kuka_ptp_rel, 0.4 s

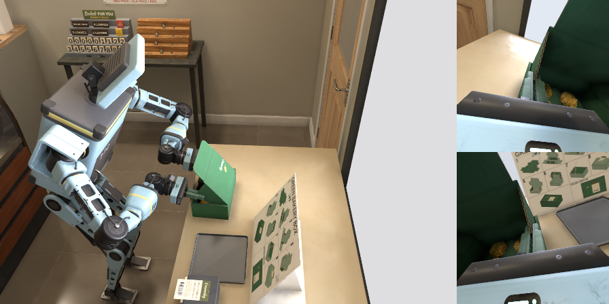R joints 81 36 -90 122 -24 -85 95, 545 -121 115, 98 0 -20, -1 -100 -6, 3. L joints 82 27 -91 119 -22 -97 96, 536 92 115, 97 10 -22, 12 -99 7, 3. Torso joints 404. Base. Camera 895 -1256 1259, -16 77 -61, 98 18 -2

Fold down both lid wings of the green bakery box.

R: PTP_REL {A1 -1.27, A2 0.06, A3 -1.40, A4 -1.25, A5 -5.00, A6 0.66, A7 2.03}
R: GRIP(0.4)
L: PTP_REL {A1 -0.72, A2 0.21, A3 -1.92, A4 -1.01, A5 -4.16, A6 0.69, A7 1.50}
L: GRIP(0.5)
